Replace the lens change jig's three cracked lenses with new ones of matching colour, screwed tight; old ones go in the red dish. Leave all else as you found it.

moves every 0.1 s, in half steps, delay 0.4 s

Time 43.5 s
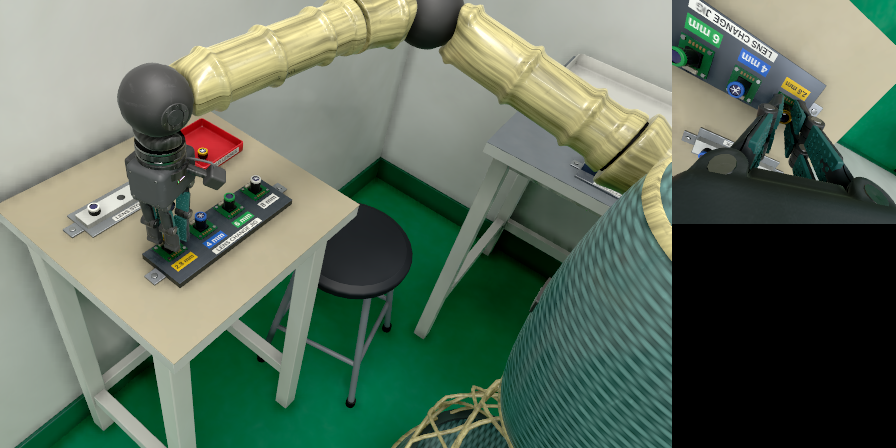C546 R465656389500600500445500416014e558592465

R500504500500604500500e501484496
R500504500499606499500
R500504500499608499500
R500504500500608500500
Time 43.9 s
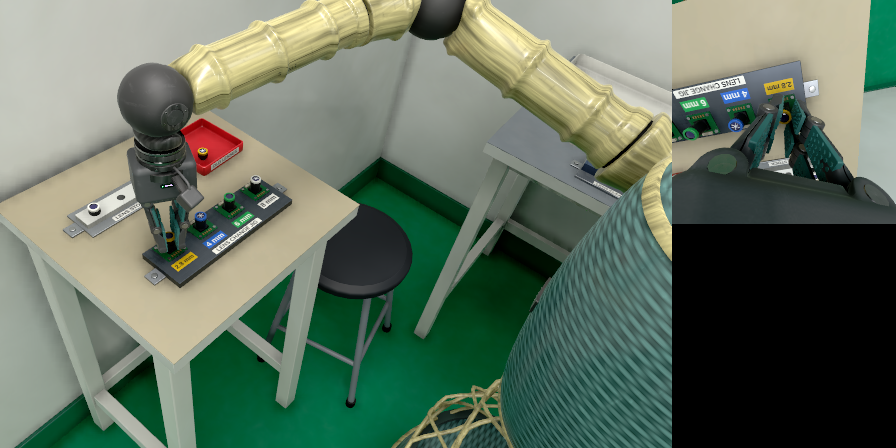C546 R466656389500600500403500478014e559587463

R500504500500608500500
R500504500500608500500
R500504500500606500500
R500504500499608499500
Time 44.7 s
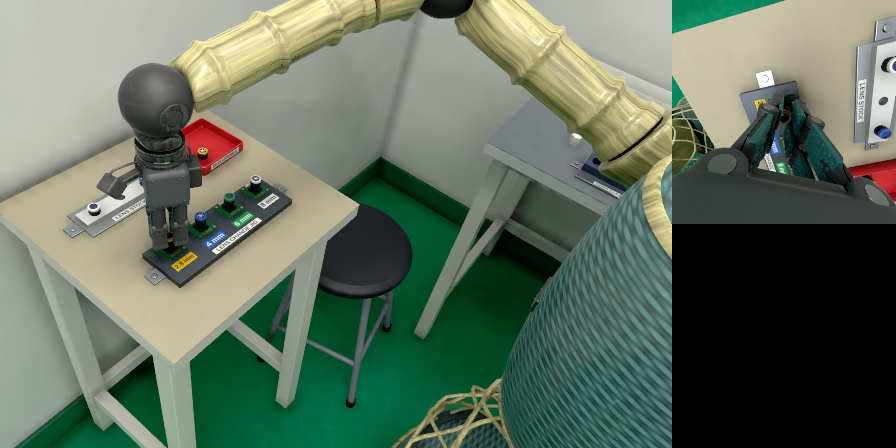C546 R466656389500600500480500598014e560575459

R500504500500606500500
R500504500500608500500
R500506500500608500500e505456463
R500506500500608500500
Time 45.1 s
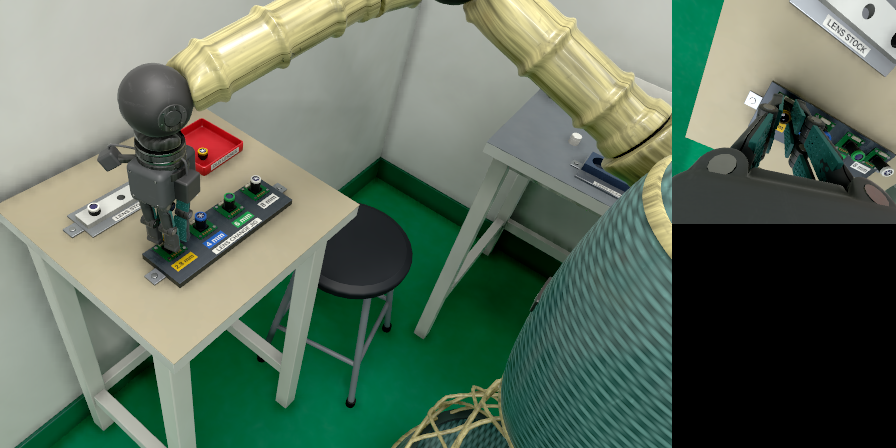C546 R466656389500600500557500582013e561567454

R500506500499606499500
R500506500500606497500
R500506500501598499500
R500506500501580499500
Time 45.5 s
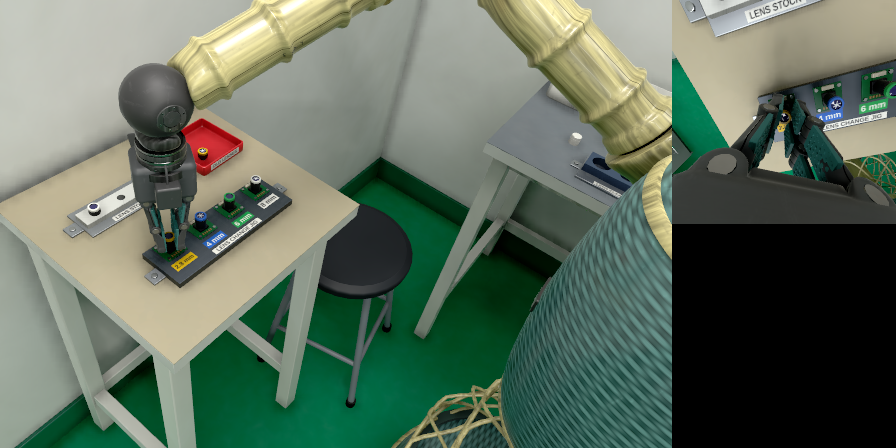C546 R466656389499600500599501516013e562558447

R500506500500554500500
R500506500500524500500
hold
hold
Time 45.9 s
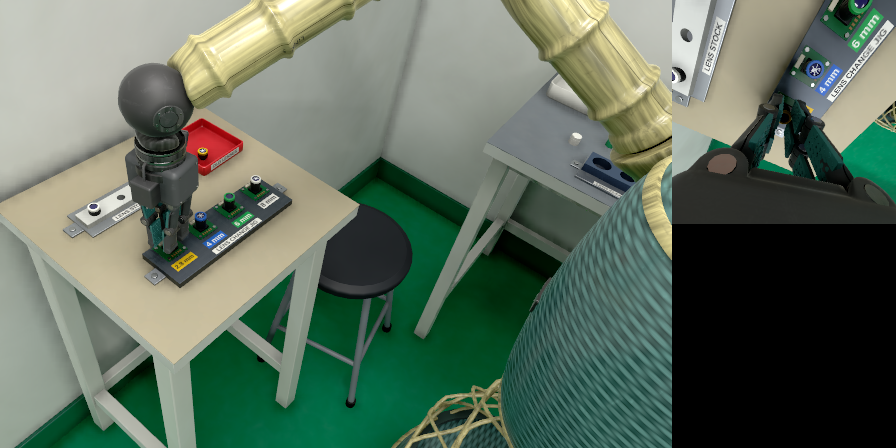C546 R466656389500600500585500447013e563551439

R500500500500500500500
hold
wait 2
R500502500500470500511
R500504500500440500500
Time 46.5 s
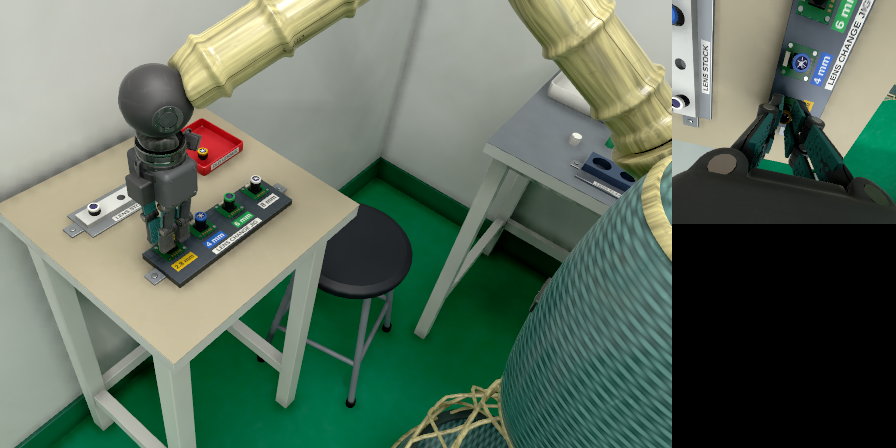C546 R466656389500600500579500438013e564549438

R500504500500418500500
R500500500500404500500
R500498500500398500500
R500498500500398500500
R500498500501398501500
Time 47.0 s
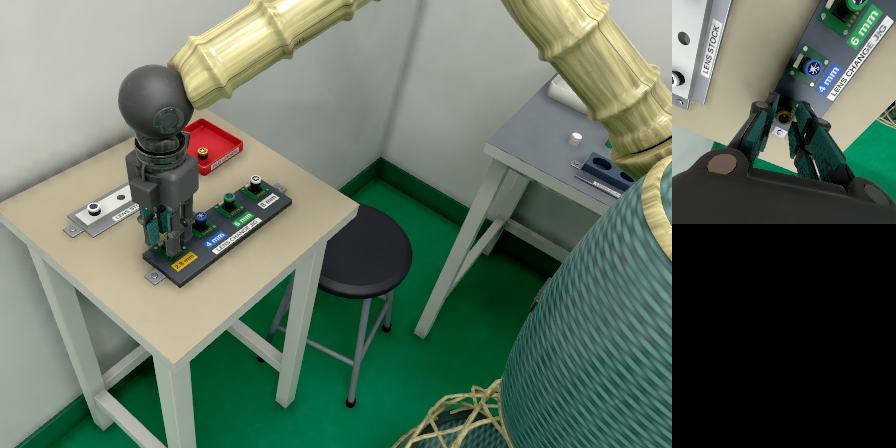C546 R465657389500600500596500473025e563554443

R500498500501396501500
R500500500500396500500
R500502500500398500500
R500500500500398500500
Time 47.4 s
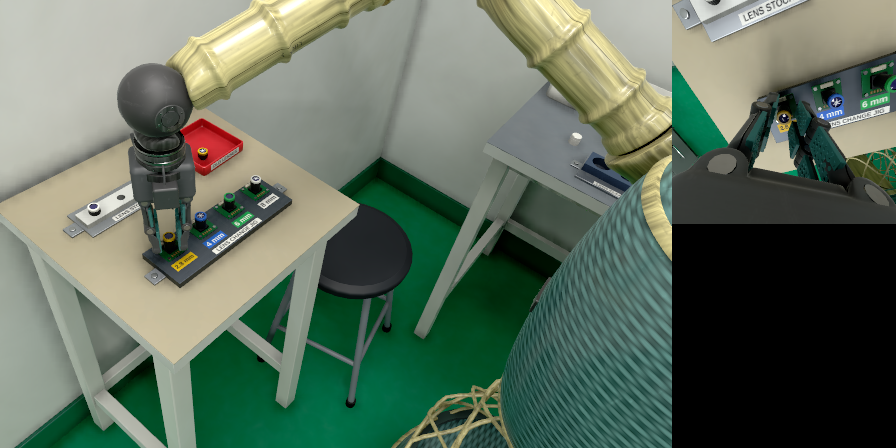C546 R465656389500600500588500547025e562563451

R501498499500396500500
R500500500500398500500
R500502500500398500500
R499500499500396500500
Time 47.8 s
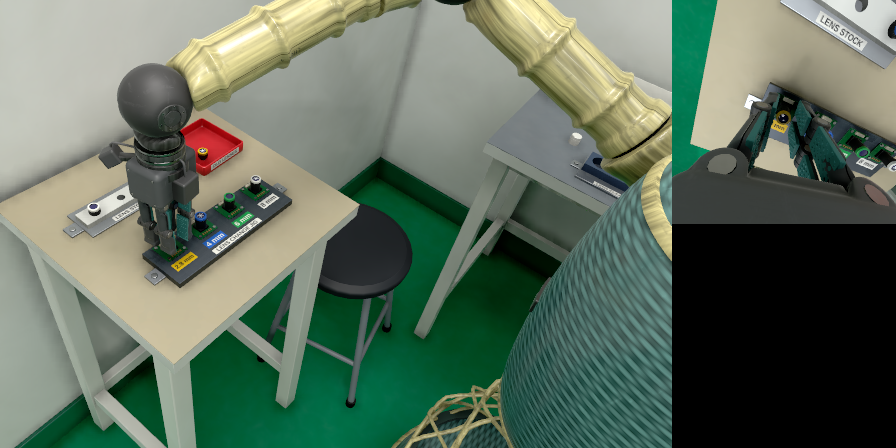C546 R465656389500600500529500596025e561571456

R501500499500396500500
R501500499500396500500
R500500500501396501500
R500500500500396500500
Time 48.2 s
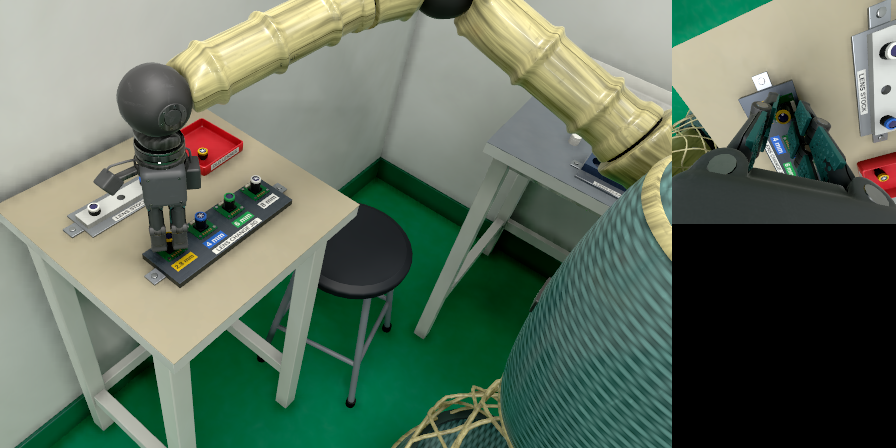C546 R465656389500600500445500584025e560579460

R500500500500396500500
R500500500500396500500
R500500500500398500500
R500500500500398500500
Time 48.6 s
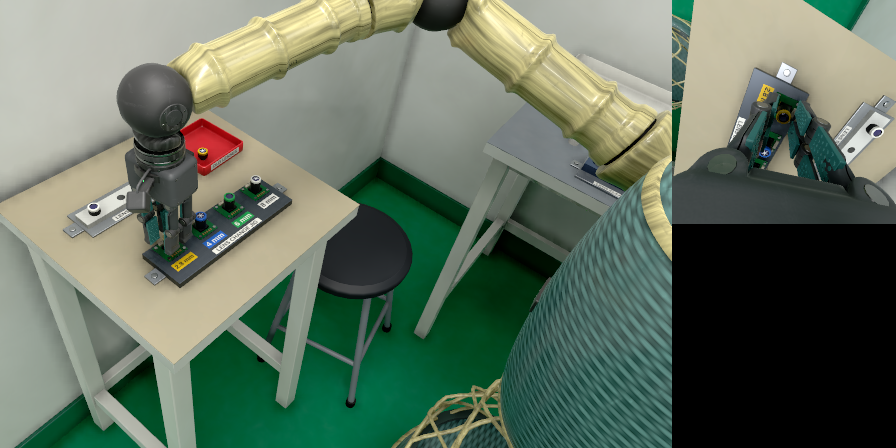C546 R465656389500600500405500530025e559585463

R501500499500396500500
R501500499500396500500
R499500499500400500500
R500500500500412500500
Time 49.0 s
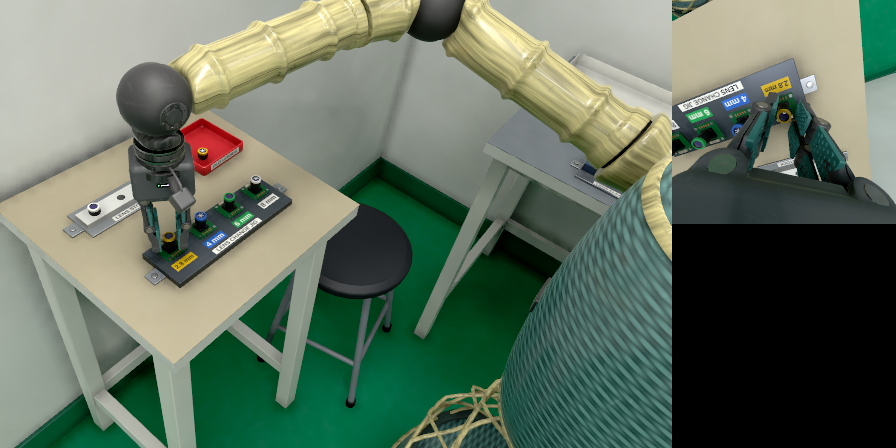C546 R465656389500600500416500446025e558590464

R500500500500436500485
R501500499499488501500
R500500497500542500500
R500500500500578500500
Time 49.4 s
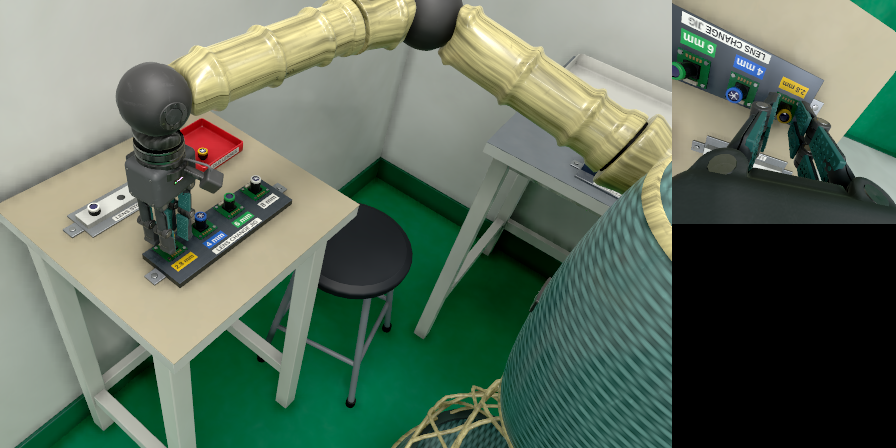C546 R465656389501600500465500406025e558594465

R500500500500596500500
R500500500500602500495
R500500500501604499500
R500500500501602499500
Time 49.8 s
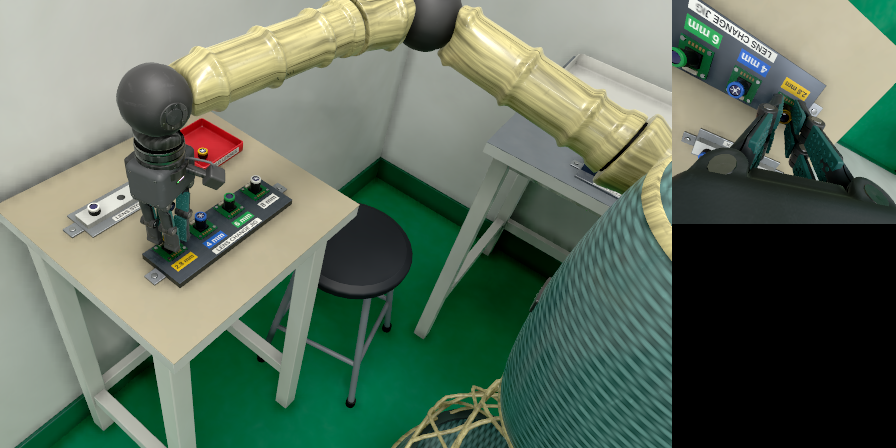C546 R465656389500600499447500415014e558593465

R500500500500602500500
R500500500500604500500
R500500500500604500500
R500500500500604500500
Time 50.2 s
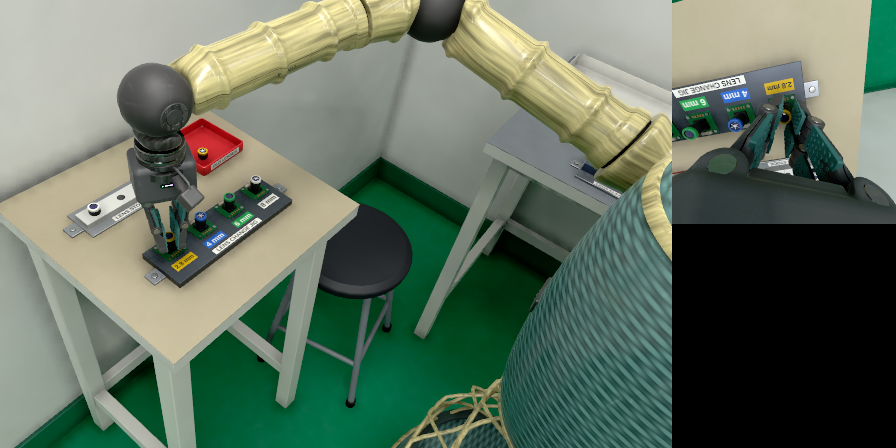C546 R465656389500600500403500476014e559588464

R500500500500602500500
R500500500499604499500
R500500500499602499500
R500500500500602500500e503476489
